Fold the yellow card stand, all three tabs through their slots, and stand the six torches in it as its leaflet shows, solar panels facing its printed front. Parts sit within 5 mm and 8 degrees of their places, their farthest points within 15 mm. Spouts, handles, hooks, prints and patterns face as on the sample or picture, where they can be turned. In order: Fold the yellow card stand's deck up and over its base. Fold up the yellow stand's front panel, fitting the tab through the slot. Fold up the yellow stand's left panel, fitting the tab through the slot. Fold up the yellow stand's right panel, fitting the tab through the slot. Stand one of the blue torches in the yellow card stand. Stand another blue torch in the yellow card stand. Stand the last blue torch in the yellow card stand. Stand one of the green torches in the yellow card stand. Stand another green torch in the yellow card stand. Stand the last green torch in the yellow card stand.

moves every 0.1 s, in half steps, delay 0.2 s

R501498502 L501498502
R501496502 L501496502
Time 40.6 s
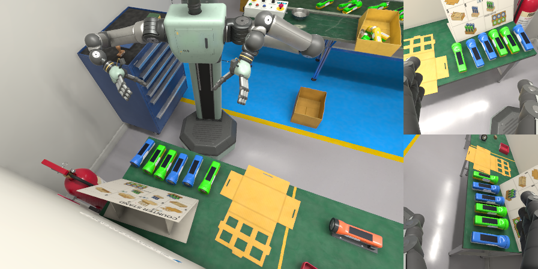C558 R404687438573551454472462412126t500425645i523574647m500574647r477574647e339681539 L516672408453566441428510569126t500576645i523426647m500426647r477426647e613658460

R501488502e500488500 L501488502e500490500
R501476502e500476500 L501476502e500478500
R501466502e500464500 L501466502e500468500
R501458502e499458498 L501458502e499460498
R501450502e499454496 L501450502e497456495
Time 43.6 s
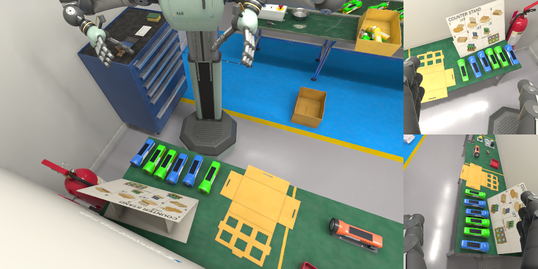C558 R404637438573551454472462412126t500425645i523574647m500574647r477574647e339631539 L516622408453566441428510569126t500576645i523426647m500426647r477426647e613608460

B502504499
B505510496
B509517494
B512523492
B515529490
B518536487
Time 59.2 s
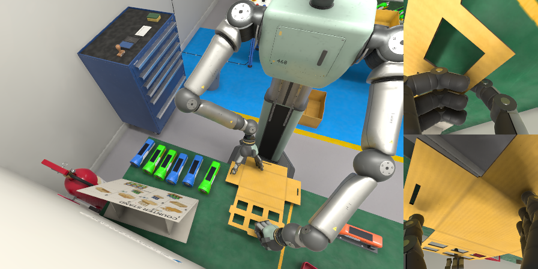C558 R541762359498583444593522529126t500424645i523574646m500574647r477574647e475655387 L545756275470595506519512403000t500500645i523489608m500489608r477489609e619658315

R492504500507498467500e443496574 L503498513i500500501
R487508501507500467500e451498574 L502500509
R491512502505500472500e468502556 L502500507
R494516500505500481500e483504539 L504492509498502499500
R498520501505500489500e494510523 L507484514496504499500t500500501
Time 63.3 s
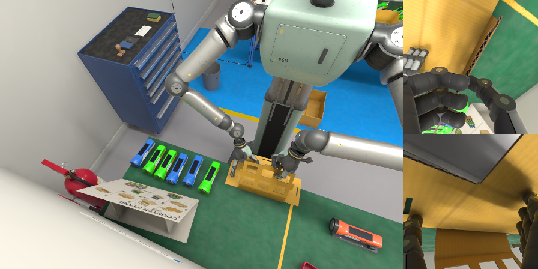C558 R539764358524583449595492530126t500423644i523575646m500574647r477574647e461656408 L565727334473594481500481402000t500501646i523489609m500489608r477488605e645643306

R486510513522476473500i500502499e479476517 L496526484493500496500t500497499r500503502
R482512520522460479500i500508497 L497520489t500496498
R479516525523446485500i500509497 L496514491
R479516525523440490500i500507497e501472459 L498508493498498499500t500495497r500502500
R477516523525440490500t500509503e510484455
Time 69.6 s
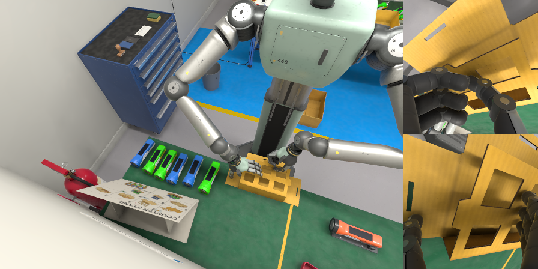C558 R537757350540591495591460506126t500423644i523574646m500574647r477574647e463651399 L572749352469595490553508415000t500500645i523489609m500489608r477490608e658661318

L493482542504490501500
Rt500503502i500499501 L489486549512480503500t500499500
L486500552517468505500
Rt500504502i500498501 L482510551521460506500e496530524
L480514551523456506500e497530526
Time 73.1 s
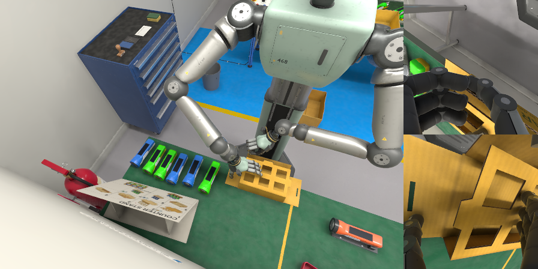C558 R537757350540591495591460506126t500424645i523574647m500574647r477574647e463651399 L546755375447584488585552488000t500501645i523489609m500489608r477490608e647679334

L499496498496502501500
Rt500506503 L498494493493504502500
L496492491491508504500
L495492488489508503500
L495494488489506501500e486490484
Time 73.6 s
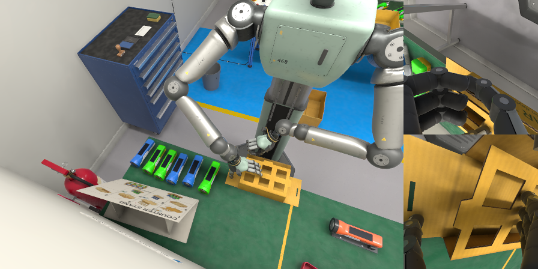C558 R537757350540591495591460506126t500424645i523574647m500574647r477574647e463651399 L546754374446583486584552483000t500499645i523489609m500489608r477490608e646679333

R502522517506502487500 L493494486491506502500t500496498
Ri500498501 L492494483493504502500
L492494485493504502500t500497498
Rt500505502 L493496486
L493496486496502501500
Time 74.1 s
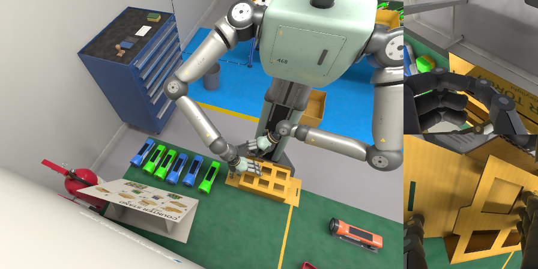C558 R537757350541591496591459505126t500425646i523574647m500574647r477574647e463651399 L545753372443581483582552474000t500498644i523489609m500489608r477490608e644677329

R505524518505502489500t500505501 L493496488t500497498
L494496490496500501500
R505524518505502489500t500504501i500497501
Lt500497499
L496496493499498502500
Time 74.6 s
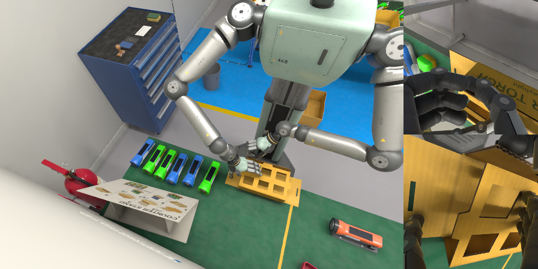C558 R537757350541591495591459505126t500425645i523575646m500574647r477574647e463651399 L545753370443580482581551471000t500499645i523489609m500489608r477490608e643676329

Ri500497501
Rt500505502 L496498493t500497499
hold
hold
hold
Ri500496502 Lt500498498
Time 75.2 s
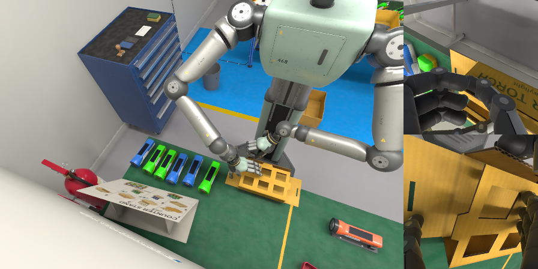C558 R537757350541591495591459505126t500424645i523574646m500574647r477574647e463651399 L544753370443580482581552471000t500499645i523489609m500489608r477490608e643676328

R505526520504500493500t500505503
R507526521
R507526521503500495500
R507528521503500495500
R507526521503500495500
R505526520503500495500
R505526520503500495500t500504501 Lt500497499
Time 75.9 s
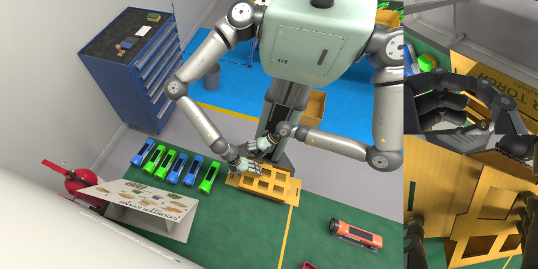C558 R537757350539592495592461506126t500425646i523574647m500574647r477574647e463651398 L544753370443580482581552471000t500500645i523489609m500489608r477490608e643676328

R503526519503500495500t500505501i500497501
R503526519504500493500 Lt500498500
R505524520504498493500i500496501
R505524520504498493500
R503524519504498493500
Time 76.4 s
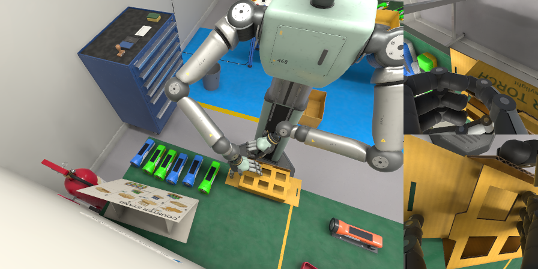C558 R537758351537593495593464508126t500424645i523575646m500574646r477574647e464651397 L544753370442580482581552471000t500499645i523489609m500489608r477490608e643676328

R503524519504496493500i500495502 Lt500499500
Rt500506503
R501524519505498491500i500494503m500498501
Rt500507503i500493503
Lt500500499
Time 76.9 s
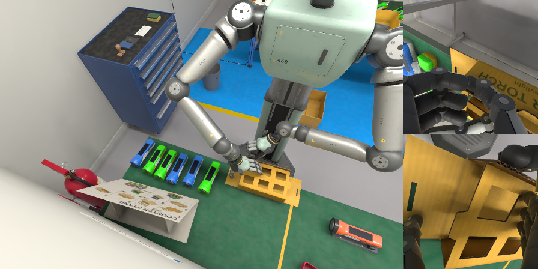C558 R538758351536593496593464511126t500423644i523576646m500575646r477574647e464651397 L544753370442580482581552471000t500499645i523489609m500489608r477490608e643676328

Rm500498501
Rt500507503i500492503
Rm500497501
L502500501
Rt500508503i500491503 L509500505
Rm500497501 L524502511
L540504519501500498500t500500501
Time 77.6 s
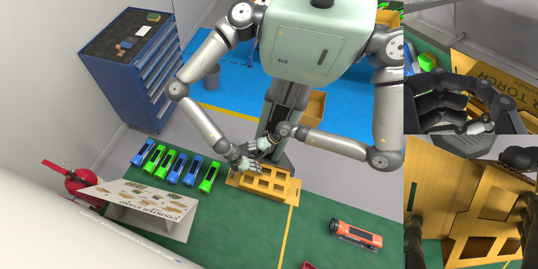C558 R538758352537593497593464512126t500423645i523575646m500575646r477574647e464651397 L544753370442580482581552472000t500500644i523489609m500489608r477490608e643676328

Ri500491503 L556508515501500496500e524492494
L572512501504500493500e544484491
Ri500490503 L585516486505498491500e581480501
R502524517t500509503 L591520477506498487500e592472504
R502524517504500493500t500509504m500496501 L595522472506500487500e582460495
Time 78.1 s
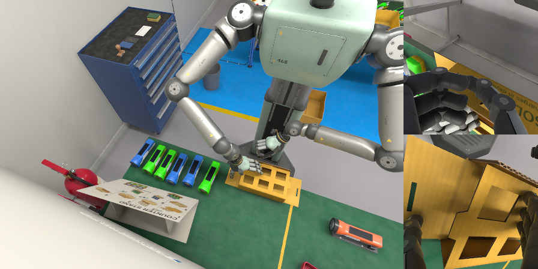C558 R538758352537593497593464512126t500423644i523575646m500575646r477574647e464651397 L559755371445582483583549473000t500500645i523489609m500489608r477490608e649674327

Ri500490504 L593522471508500488500e572452488
R502522517t500510504 L593522469508498486500e565452491
R502522517503500495500 L593522469506498485500e562450494
Ri500489504m500497502 L591522469506500487500e555452496
R502520517t500510504 L587522468506500487500e549454497
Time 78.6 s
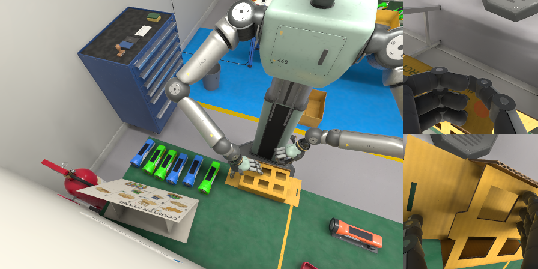C558 R538758352536593497593464512126t500423645i523575646m500574646r477574647e464651397 L585761363456589488588540476000t500500645i523489609m500489608r477490608e671663327

Rm500496502 L579524459505500489500e540456496
L565524451504500493500
Rt500511504 L546524444
Ri500488504 L533524440
L511518451501500498500
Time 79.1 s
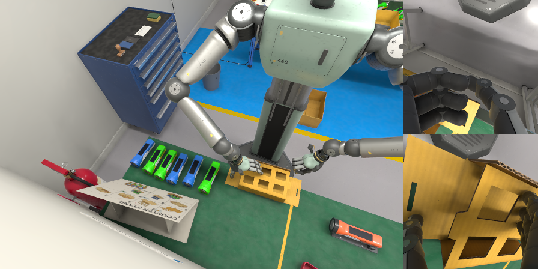C558 R538758352537593497593464512126t500423645i523575646m500574647r477574647e464651397 L606768351464593492592533478000t500500645i523489609m500489608r477490608e683652326

L487510470
L473498486
L472486495
L480472499
L487462503
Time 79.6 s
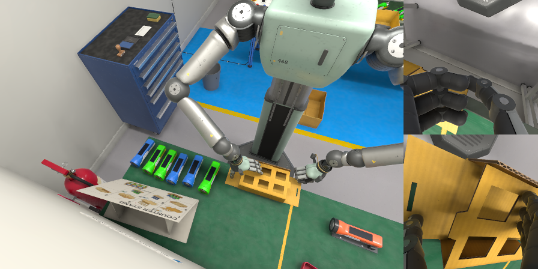C558 R538758352537593497593464512126t500424645i523575646m500574647r477574647e464651397 L606771342465593492592533478000t500500645i523489609m500489608r477490608e683649325

Ri500487504m500496501 L489456503e506478493
L482454504e503478490
L477458502t500499499e499484489
Ri500487505 L473460501t500498498
L471466500
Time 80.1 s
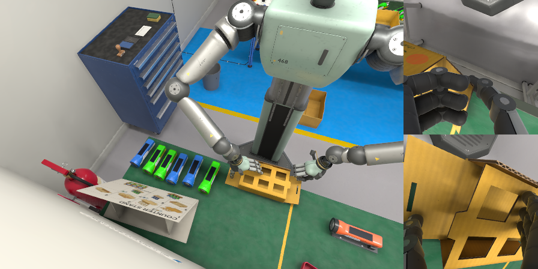C558 R538758352537593497592463512126t500423645i523574646m500574646r477574647e464651397 L602760342465593492592533478000t500502646i523489609m500489608r477490608e684645323

L467472499
Rm500496502 L469482500t500496498
L471488500
Rt500511503 L475496501t500496498
L479504501t500496498
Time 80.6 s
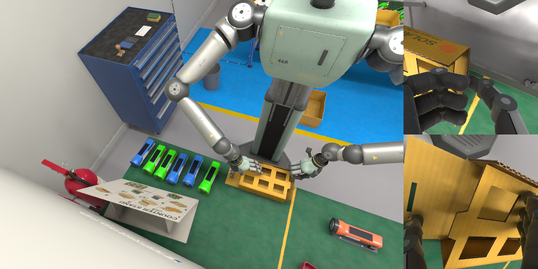C558 R538758352537593497592464512126t500424645i523575647m500574647r477574647e464651397 L595753341465593492592533478000t500502646i523489609m500489608r477490608e681644320

Ri500486504 L485508502t500496498
L486510505
Rt500512504 L488510505
Rt500512505 L491508504
Rm500497501 L491506504
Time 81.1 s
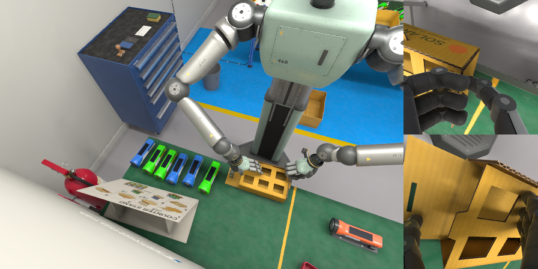C558 R538758352537593497592464512126t500423644i523574647m500574647r477574647e464651397 L591755341465593492592532478000t500499644i523489609m500489608r477490608e677646319

Rt500513505 Lt500498500
L490502506
hold
Rt500513505
L497500503t500497500
Rt500514505 L506494500
R502518517 L511480497
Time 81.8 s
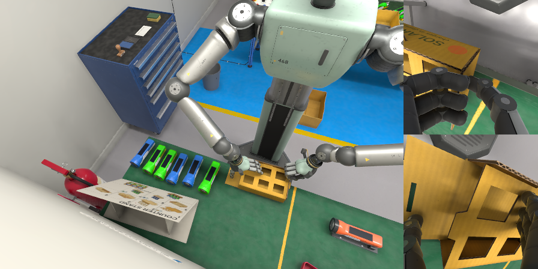C558 R538758352537593497592464512126t500423644i523574647m500574647r477574647e464651397 L590755341465593492592532478000t500501645i523489609m500489608r477490608e676647318

R502510517 L511456497e519470499
R502498517 L491446495t500501500e501472488
R503480513 L458450495500504500500e466484472
R497468510500504494500t500504501i500491503m500501500 L428466497501512498500
R494464515497510489500t500493498i500502500m500502499 L406486504501520496500
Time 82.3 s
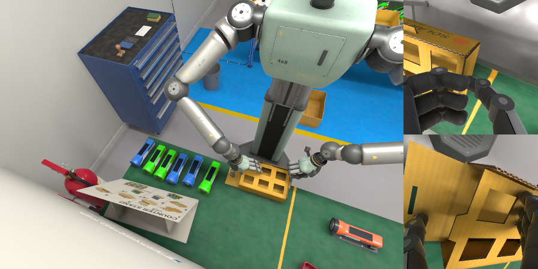C558 R538757353538593498592463511122t500432648i523570648m500572647r477574647e463651398 L591747340465593492592533478000t500498645i523489609m500489608r477490608e679642318

R490472528495516480500t500489496i500510497m500502499 L398504508502526494500t500501500
R487480542491522471500i500511496 L398508510500528494500
R485484550490526466500 L416512511499522496500e397514483
R484486552491528464500t500497499 L443524512501514498500e427514495
R485486548491526464500 L469530508500508500500
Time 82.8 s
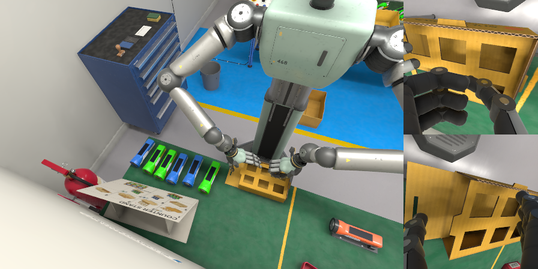C558 R536750358550586491587450502126t500428646i523570648m500573647r477574647e455649412 L567744340467594499587530462000t500500645i523489609m500489608r477490608e654645308

R485490548490526466500 L486532505
R484502543493524471500 L498528501
R484518535496518478500 L502522501
R490536522495510486500 L502514501
R492552512
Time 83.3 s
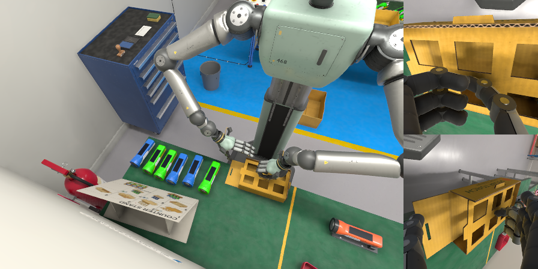C558 R531747371569566470566426487126t500425645i523574647m500574647r477574647e450647439 L558751342468595501585529455000t500498644i523489609m500489608r477490608e642650309

R500550500e512528478 L501510502
R513534489 Lt500505504
R521516485 Lt500506504
R523500485 Lt500507505
R518484488 Lt500508505
